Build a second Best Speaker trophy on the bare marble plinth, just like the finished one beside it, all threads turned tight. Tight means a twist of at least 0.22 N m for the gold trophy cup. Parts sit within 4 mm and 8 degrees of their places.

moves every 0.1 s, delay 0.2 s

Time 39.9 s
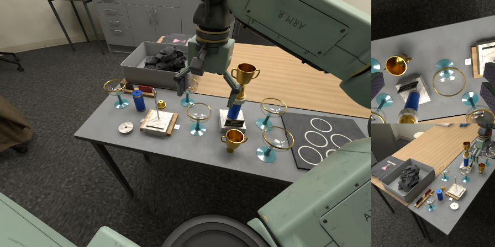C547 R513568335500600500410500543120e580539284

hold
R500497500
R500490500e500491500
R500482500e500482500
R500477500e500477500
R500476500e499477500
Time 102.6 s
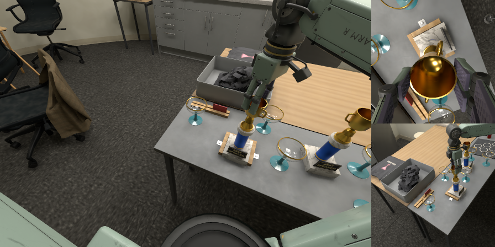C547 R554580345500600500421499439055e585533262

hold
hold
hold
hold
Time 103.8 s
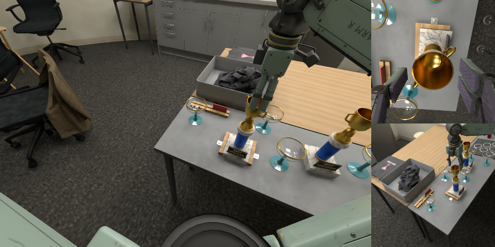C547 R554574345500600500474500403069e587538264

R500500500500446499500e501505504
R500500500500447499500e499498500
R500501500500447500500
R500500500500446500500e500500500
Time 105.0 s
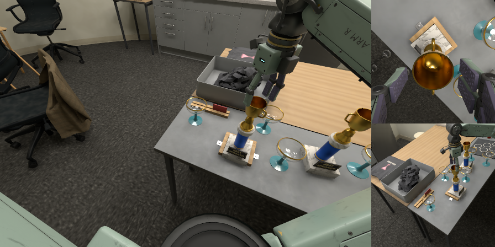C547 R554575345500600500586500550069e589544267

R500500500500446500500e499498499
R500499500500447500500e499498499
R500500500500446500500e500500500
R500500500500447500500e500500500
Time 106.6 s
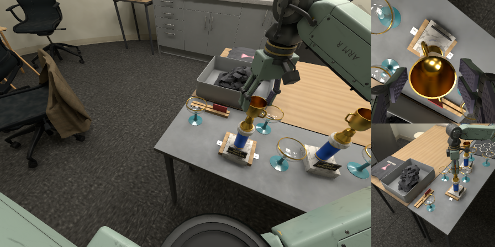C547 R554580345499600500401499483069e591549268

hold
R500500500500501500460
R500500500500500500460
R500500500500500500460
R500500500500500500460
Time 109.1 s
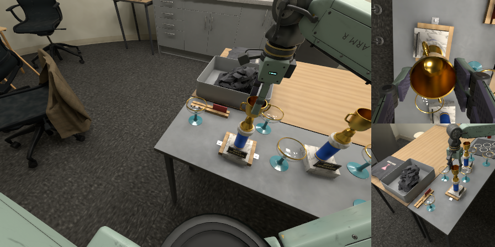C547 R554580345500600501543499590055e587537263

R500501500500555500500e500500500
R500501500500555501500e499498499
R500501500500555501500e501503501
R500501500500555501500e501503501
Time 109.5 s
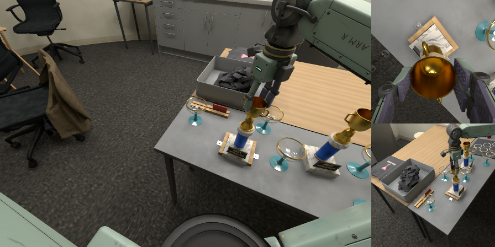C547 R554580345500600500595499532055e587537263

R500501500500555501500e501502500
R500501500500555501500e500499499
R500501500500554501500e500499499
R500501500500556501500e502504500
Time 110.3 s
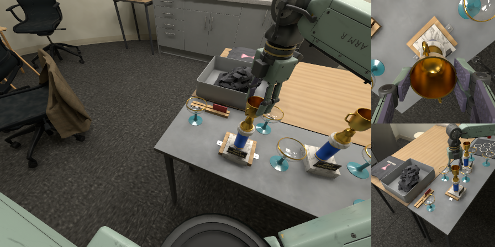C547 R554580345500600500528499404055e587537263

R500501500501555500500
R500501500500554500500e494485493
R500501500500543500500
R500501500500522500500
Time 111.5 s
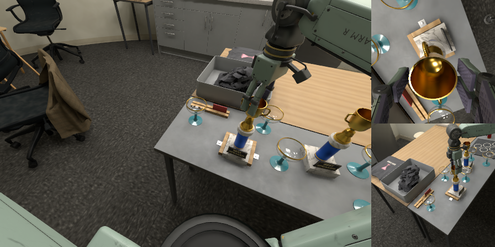C547 R554580345500600499421499439068e585532261

R499482500500483500500
R499486500501468500500
R500495500500455500500
R501500500500447500500e510524511
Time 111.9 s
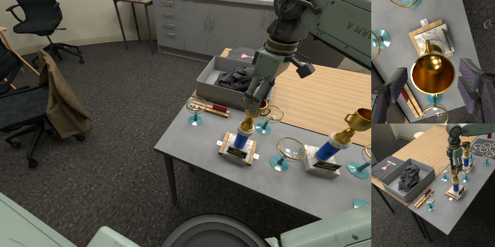C547 R554576345500600500429499429069e584532261

R500501501500446500500
R500501500500447499500
R500500500500446499500e504512506
R500500500500446500500e502507503
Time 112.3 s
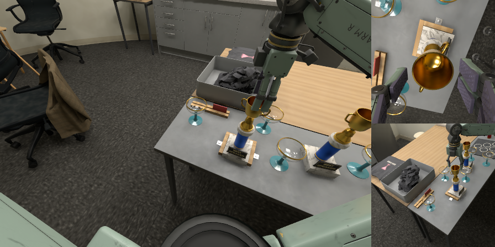C547 R554575345499600500493500400069e588540265

R500500500500447500500e500501500
R500500500500446500500e500501500
R500500500500447500500e500500500
R500500500500447500500e501502501
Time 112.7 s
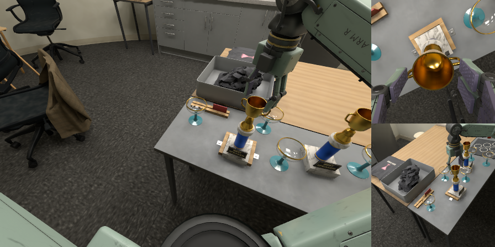C547 R554575345500600500566500425069e589544267

R500500500500448500500e500500500
R499500500500447500500e500500500
R500500500500446500500e499496498
R500500500500447500500e500500500
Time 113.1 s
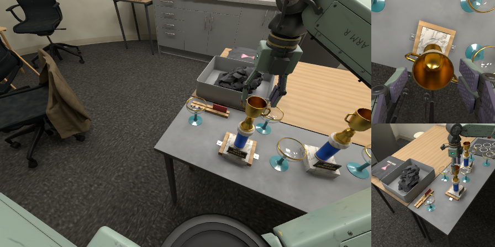C547 R554575345500600500600500493069e589544267

R500500500500447500500e500499499
R500500500500446500500e501503501
R500500500500446500500e500499499
R500501500500447500500e501503501
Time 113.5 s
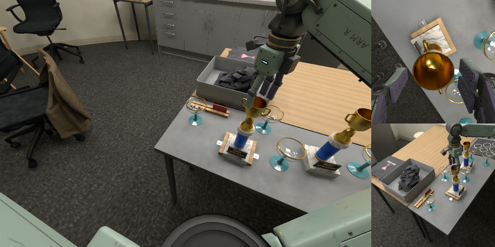C547 R554575345500600500575500566069e589544267

R500500500500447500500e500499499
R500500500500447500500e500500499
R500499500500447500500e499497498
R500500500500446500500e500501501
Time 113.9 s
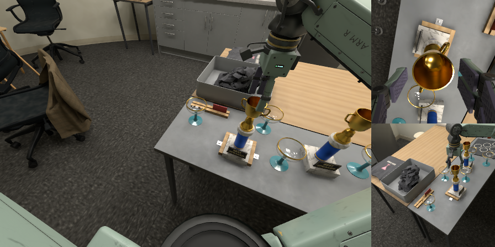C547 R554575345500600500507500600069e589544267

R500500500500446500500e500499500
R500500500500447500500e501503501
R500500500500447500500e499498500
R500500500500446500500
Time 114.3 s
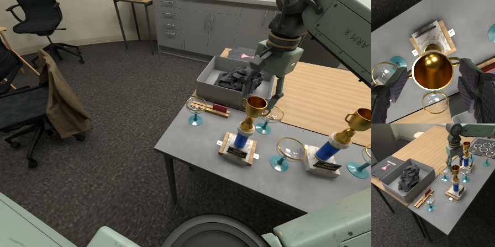C547 R554575345499600500434500575069e589544267

R500501500500449500500e502506503
R500510500500461500500e502504498
R500518500500475500500e503505496
R500513500500488500500
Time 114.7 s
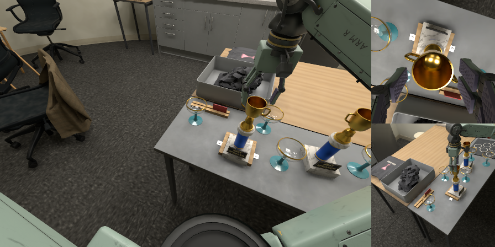C547 R554575345499600500400499508069e590546268

hold
R500500500
hold
R500500500500500500460
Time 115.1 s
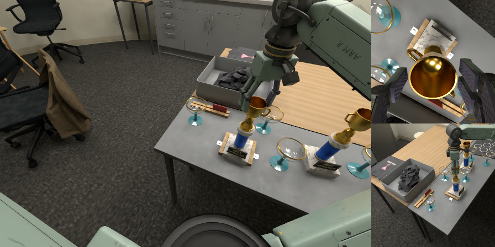C547 R554580345499600500401499484069e590547267

R500500500500500500460
R500500500500500500460
R500500500500500500460
R500500500500500500460
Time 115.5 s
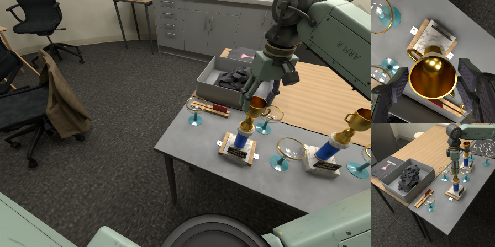C547 R554580345500600500401499484063e590547267

R500500500500500500490
R500500500500500500490
R500500500500500500490
R500500500500502500500
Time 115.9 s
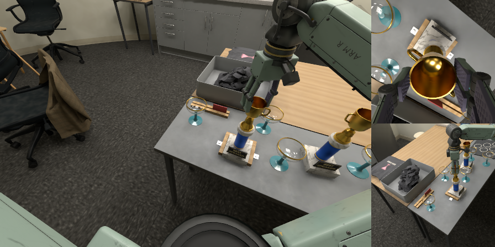C547 R554580345500600500401500484055e590547267

R500501500500509500500
R500502500500518500500
R500502500500533500500
R500502500500547500500
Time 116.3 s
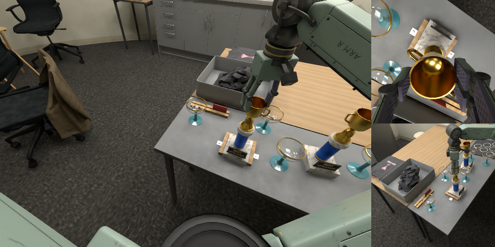C547 R554580345500600500400500493055e590547267

R500502500500554500500
R500502500500555500500e491476489
R500502500500556500500e495487494
R500502500500555500500e499497498
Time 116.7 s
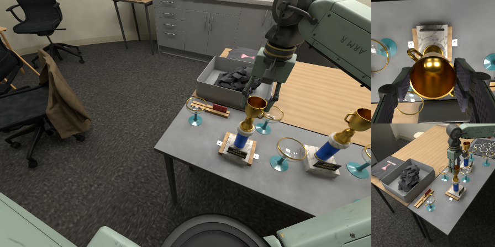C547 R554580345499600500418499557055e589541264

R500502500500555500500e501502500
R500502500500555500500e501503501
R500502500500555500500e500501500
R500502500500556500500e501503502
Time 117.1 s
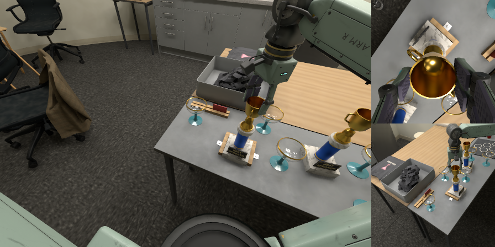C547 R554580345500600500483500599055e587537263

R500502500500556500500e500499500
R500502500500556500500e501501499
R500502500500554500500e500500500
R500502500500555500500e501503501
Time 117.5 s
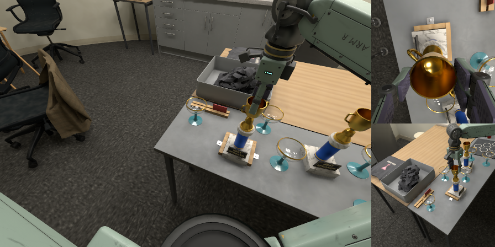C547 R554580345500600501560500580055e587538263

R500502500500555500500e501503501
R500502500500555500500e500500500
R500502500500555501500e500499500
R500501500500555501500e499498499
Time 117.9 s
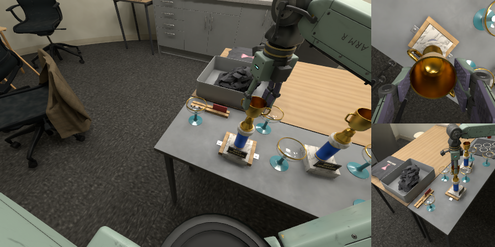C547 R554580345500600500599500512055e587538263

R500501500500556501500e501503501
R500501500500555500500e501503501
R500501500500554500500e502504501
R500501500500556500500e500499499
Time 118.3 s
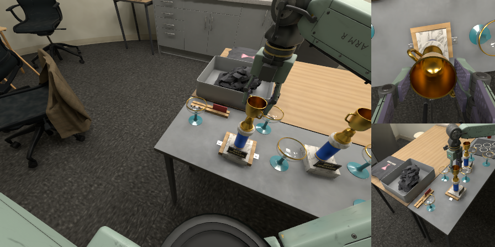C547 R554580345500600500577500437055e587537263

R500501500500556500500e500499499
R500501500500555500500e501502500
R500501500500555500500e500500499
R500501500500555500500
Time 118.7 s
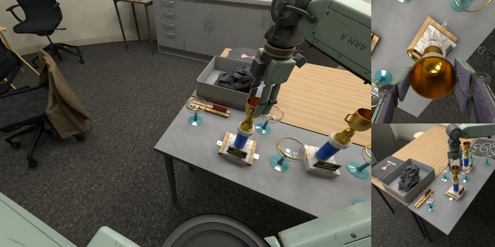C547 R554580345500600500507500400055e587537263

R500501500500555500500e498494496
R500501500500551500500e499497497
R500501500500532500500
R500501500500513500500
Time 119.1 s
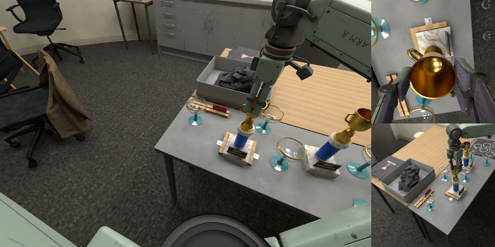C547 R554580345500600499434499425055e586535262

hold
hold
R500501500500500500514
hold
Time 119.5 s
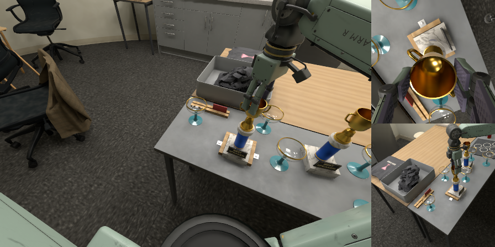C547 R554580345500600500420499440055e586534262

hold
hold
R500498500500498500500
R500490500500492500500
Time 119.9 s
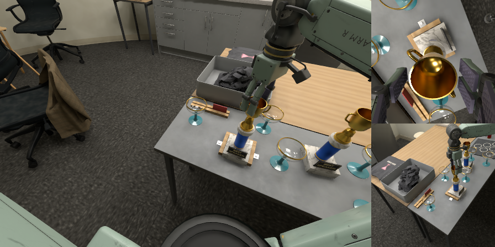C547 R554580345500600500420499440069e586534262

R500483500500483500500
R499486500501467500500
R500495500500453500500e508519509
R500500500500447500500e509524511
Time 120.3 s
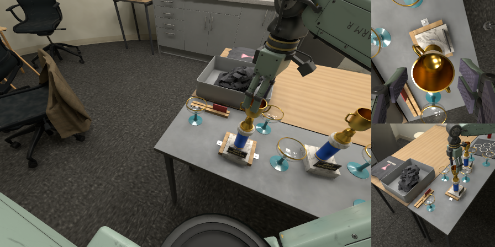C547 R554575345500600500432500427069e585534262

R500501501500446500500
R500500500500447499500
R500500500500446499500e502506504
R500500500500447500500e499496498
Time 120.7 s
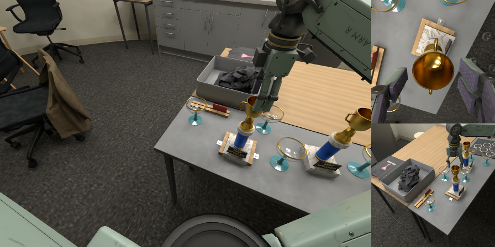C547 R554575345500600500503500400069e589542266

R500500499500446500500e500498498
R500500500500446500500e500500499
R500500501500446500500e500501501
R500500500500447500500e500500500
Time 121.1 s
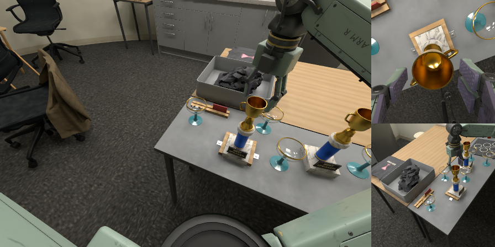C547 R554575345500600500573500432069e589544267

R500500500500447500500e501501500
R500500500500446500500e499496498
R500500500500445500500
R500500500500445500500e500499499
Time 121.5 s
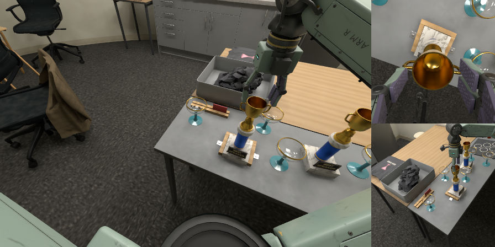C547 R554575345500600500600500504069e589544267

R500501500500446500500
R500500499500446500500e500499498
R500500500500446500500e500501500
R500499500500446500500e498495499
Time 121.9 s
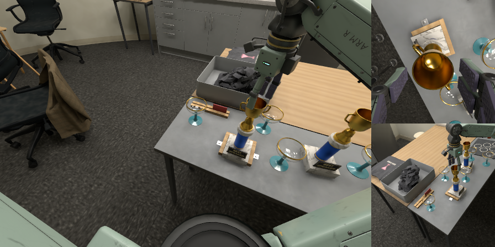C547 R554575345500600500567500574069e589545267

R499500500500446500500e500499500
R500500500500446500500e499497499
R500502500500448500500
R500510500500460500500e502506500
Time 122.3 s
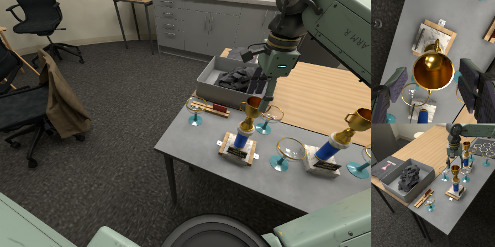C547 R554575345500600500494500600069e589544267

R500517500500474500500e502501495
R501513500500488500500e501498495
hold
hold
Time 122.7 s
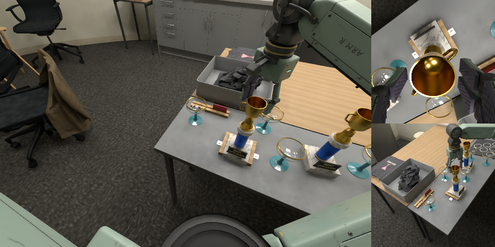C547 R554580345500600500446500584069e590545266

hold
R500500500500500500460
R500500500500500500460
R500500500500500500460
R500500500500500500460
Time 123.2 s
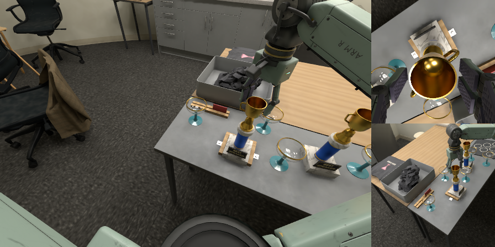C547 R554580345499600500445500583068e590545266

R500500500500500500460
R500500500500500500490
R500500500500500500490
R500500500500500500490
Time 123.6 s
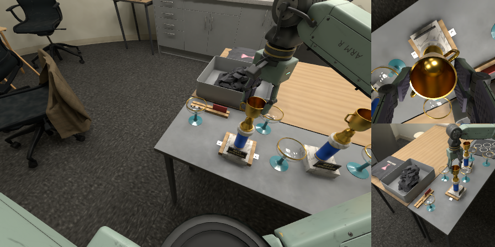C547 R554580345499600500445500583055e590545266

R500500500500504500500
R500501500500512500500
R500501500500525500500
R500502500500539500500
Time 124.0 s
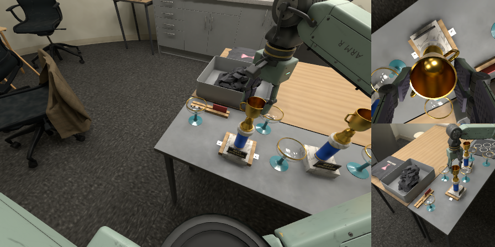C547 R554580345499600500448500586055e590545266

R500501500500548500500
R500501500500552500500e494485493
R500501500500551500500e497493497
R500501500500551500500e501503501
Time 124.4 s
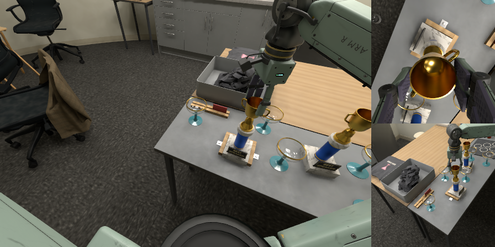C547 R554580345499600500505500600055e588540263

R500501500500552500500e500500500
R500501500500551500500e500500501
R500501500500552500500e499497499
R500501500499551500500e500500501
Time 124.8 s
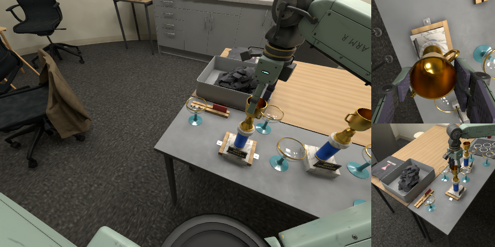C547 R554580345500600501573500569055e587538263

R500501500499552500500e499499500
R500501500500552500500e501503502
R500501500500552500500e500500500
R500501500500552500500e501502501
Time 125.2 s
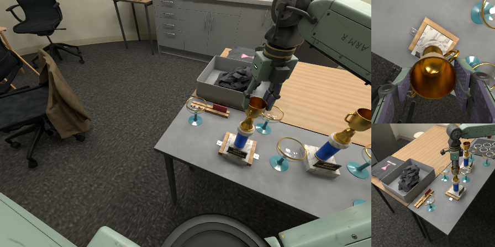C547 R554580345500600500600500501055e587537263

R500501500500552500500e499498499
R500501500500552500500e500500500
R500501500500552500500e501502501
R500501500500552500500e501502501
